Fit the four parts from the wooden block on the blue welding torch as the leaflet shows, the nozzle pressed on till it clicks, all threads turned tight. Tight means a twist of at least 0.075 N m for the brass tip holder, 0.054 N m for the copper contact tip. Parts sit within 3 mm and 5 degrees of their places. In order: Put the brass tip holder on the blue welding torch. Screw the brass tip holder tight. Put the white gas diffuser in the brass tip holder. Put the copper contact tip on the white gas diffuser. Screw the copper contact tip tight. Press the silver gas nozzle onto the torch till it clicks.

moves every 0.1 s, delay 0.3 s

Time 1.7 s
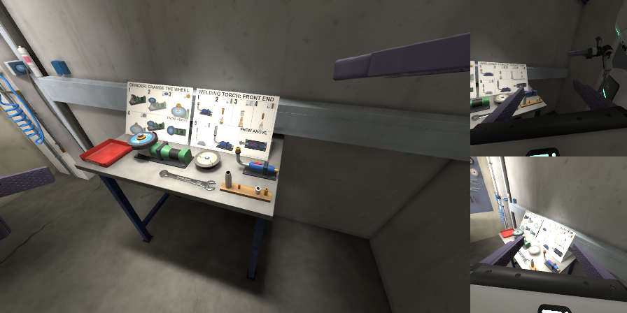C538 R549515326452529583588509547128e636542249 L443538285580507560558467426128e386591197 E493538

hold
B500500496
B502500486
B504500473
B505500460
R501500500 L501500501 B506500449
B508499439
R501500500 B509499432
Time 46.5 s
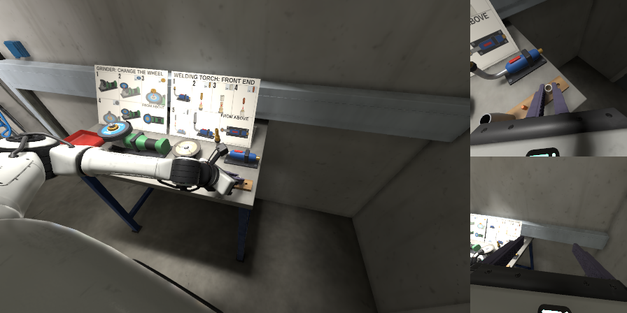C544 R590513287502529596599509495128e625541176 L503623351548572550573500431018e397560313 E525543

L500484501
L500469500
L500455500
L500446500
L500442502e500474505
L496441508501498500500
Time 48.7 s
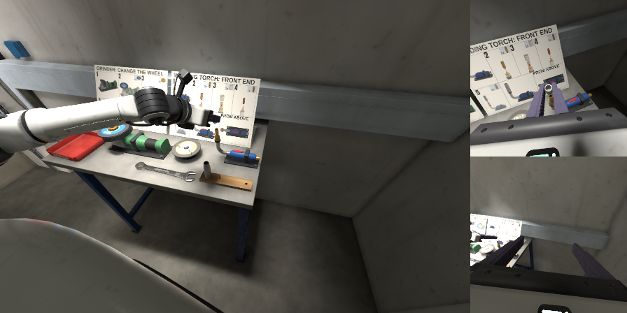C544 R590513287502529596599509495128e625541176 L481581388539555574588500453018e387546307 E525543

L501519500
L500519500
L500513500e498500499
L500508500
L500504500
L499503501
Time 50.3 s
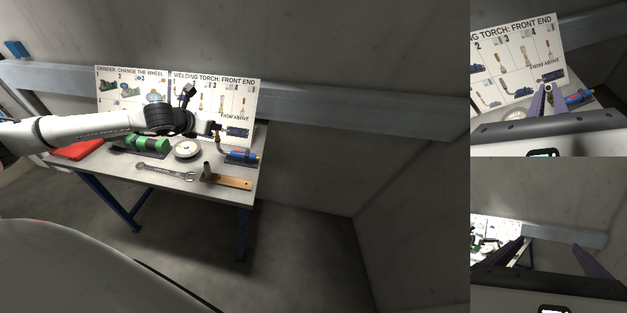C544 R590513287503529596599509495128e625541176 L482590389538558572588500453018e388548308 E525543

hold
L500505501495500503500
L500509501490500505500
L500512501489500506500
L500517500491500505500
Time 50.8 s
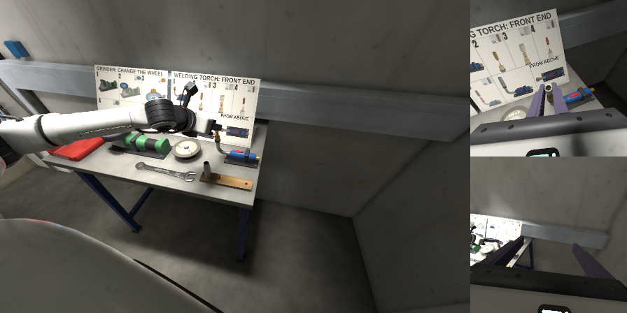C544 R590513287503529596599509495128e625541176 L482591389537562570588500453018e389548310 E525543

L500520500494500503500
L500522500
L500523500
L500524500
hold
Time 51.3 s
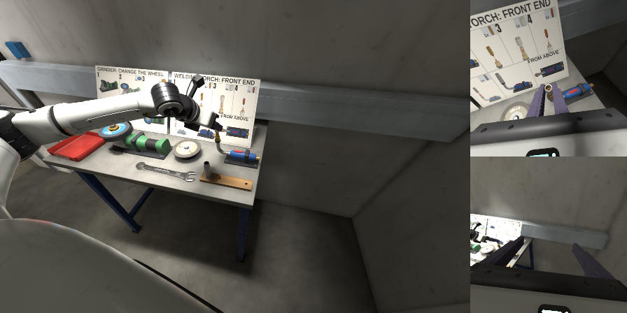C543 R590513287503529596599509495128e625541177 L482592390533570563588500453018e393547314 E525543

hold
hold
hold
hold
hold
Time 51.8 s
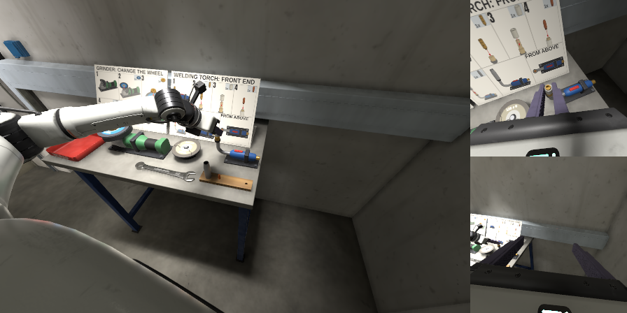C543 R590513287503529596599509495128e625541176 L482597389532572561588500453018e394548314 E525543

L500501500500500500515
hold
hold
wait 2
L500499500
hold
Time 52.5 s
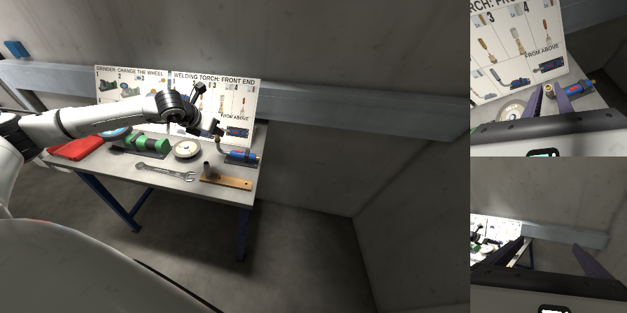C544 R590513287503529596599509495128e625541176 L482598389532572561588500453033e393548313 E525543

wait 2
L496489494
L493476488
L492464486
L494461485498499499500
L498470479489491496500e502488503
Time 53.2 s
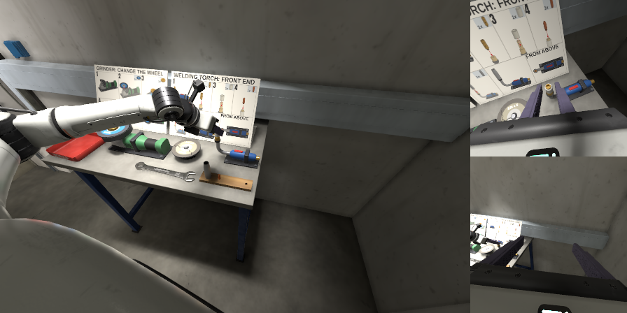C544 R590513287502529596599509495128e625541176 L481593386533572561588500453033e391547312 E525543

L502485472479481492500e511488511
L507502468473474491500e520493517
L509514466470469492489
L509519465470466495500
L508521466472465498500
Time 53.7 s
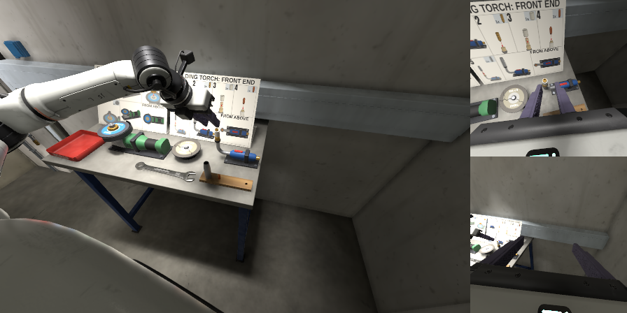C544 R590513287502529596599509495128e625540176 L480581374527583548596482478033e394541314 E525543

L507526469475468503500
L505533474477474507500
L502539483482485508500
L499543492487494508500
L498541497492499505500
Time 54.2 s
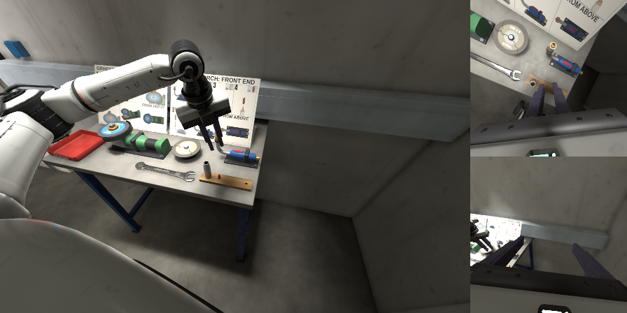C544 R590513287503529596599509495128e625540176 L484594357508599513588487545022e410543324 E525543

L500537499
L500530500
L500522500
L500512501
hold
